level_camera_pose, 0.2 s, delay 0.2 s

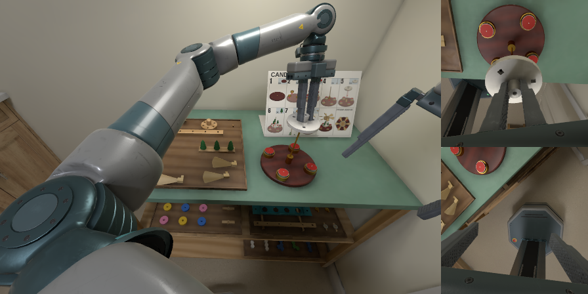R 290 256 192, -25 96 8, 60 22 -77, 128. L 274 327 491, 7 94 -33, 98 0 20, 21. Base. Head 40 43. Camera 566, 0 68 73, 100 0 0
R573564298475596508560522423128 L569582373507594467598500520021 B500500500 E500500

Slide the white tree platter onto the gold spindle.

L568595373507594466598500520000
